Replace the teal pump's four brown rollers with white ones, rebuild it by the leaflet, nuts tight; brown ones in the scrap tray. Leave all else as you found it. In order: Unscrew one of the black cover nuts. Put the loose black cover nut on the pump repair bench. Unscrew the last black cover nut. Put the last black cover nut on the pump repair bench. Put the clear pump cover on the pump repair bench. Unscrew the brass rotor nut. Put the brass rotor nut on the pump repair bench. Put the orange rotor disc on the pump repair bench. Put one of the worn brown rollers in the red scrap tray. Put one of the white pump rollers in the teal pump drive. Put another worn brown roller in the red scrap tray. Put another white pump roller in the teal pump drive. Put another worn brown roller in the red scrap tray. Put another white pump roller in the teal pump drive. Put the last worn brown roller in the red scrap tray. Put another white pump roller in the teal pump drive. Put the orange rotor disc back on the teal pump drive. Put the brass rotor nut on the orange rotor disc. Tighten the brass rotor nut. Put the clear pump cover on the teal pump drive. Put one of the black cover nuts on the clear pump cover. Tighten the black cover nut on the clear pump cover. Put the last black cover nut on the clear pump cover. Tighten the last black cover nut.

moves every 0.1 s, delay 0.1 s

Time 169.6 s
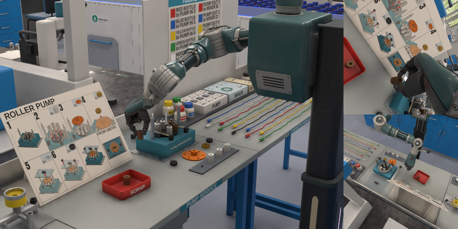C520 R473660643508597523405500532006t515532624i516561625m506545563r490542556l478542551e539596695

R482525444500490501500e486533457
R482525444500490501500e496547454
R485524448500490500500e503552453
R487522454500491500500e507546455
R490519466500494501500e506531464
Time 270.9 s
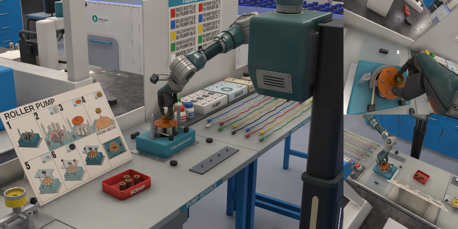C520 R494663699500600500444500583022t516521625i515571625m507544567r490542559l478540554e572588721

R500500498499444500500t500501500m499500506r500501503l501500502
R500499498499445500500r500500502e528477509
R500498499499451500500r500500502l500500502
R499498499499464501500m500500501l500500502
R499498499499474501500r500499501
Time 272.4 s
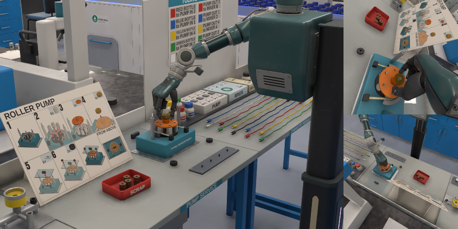C520 R494663699500600500424500435021t515522625i515573626m506543574r490540566l479539560e586584726

R500499498499447500500
R499499498499445500500
R499499499500444499500e447503478
R500499499500444499500
R500498499501444500500e447494473
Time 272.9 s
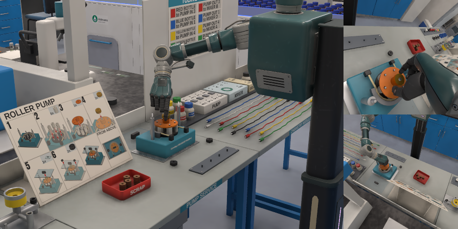C520 R494663699500600499505499400021t515522625i515573626m506543574r490540566l479539560e569594719

R500499499501445500500t500504500i500497500
R500498500501451499500t500506500i500495500e462492473
R500498500501461499500i500495500
R500498500502477499500t500505500i500494500
Rt500503499i500498499
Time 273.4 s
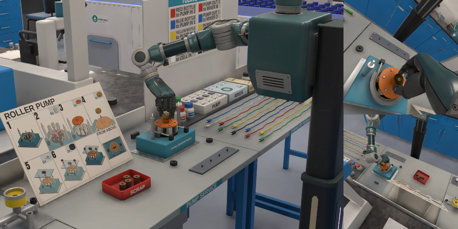C520 R493663698500600499577499436014t516526625i515568626m506543574r490540566l479539560e549591707

Rt500509498i501492498m500500499r500500499l500500499
Rt501515496i502486496m500500497r500500497l500500497
Rt501517495i502484495l501500497
R501499499501511500500t501517495i502483495m500500497r500500497
R501500499501531501500t501518494i502482494m500500497r500500497l501501497
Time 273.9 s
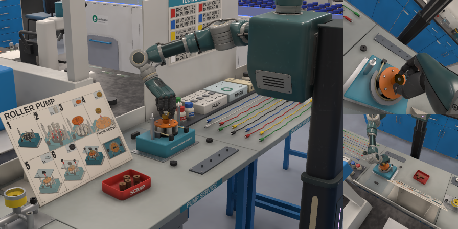C520 R493663698500600500575500434012t515528624i515567625m506543571r490540563l479539557e549591707

R501500499500547501500m500500497e530504521
R501500499500553501500m500500497r500500497
R501500498500547500500t503518495i503482495m500500497r500500497l500500498
R500500498500534500500e528500516
R500500498500523501500m500500497r500501498l500500498
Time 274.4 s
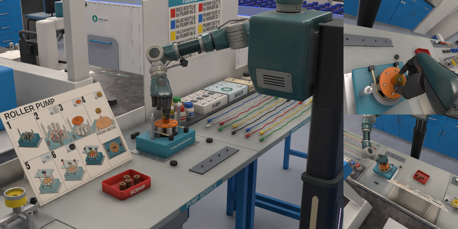C520 R494663699500600500513500401012t514528624i515567625m506543566r490540559l479540553e563593716

R500500498500518501500
R501500499500518501500
R501500499500518500500t503519494i502483495m500501498r499501499l500501499
R501500499501526500500
R500501499501539500500e532493512
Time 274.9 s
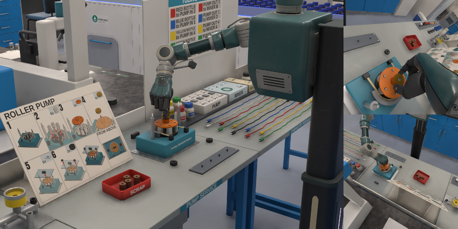C520 R494663699500600500474500403012t514528624i516566625m506544563r490541557l479541551e574592722

R501500498500541501500m500501500r500501499l500501499
R501500498500530501500
R500500498500519500500
R500500498500514500500
R500500499500514500500t505518495r500501500
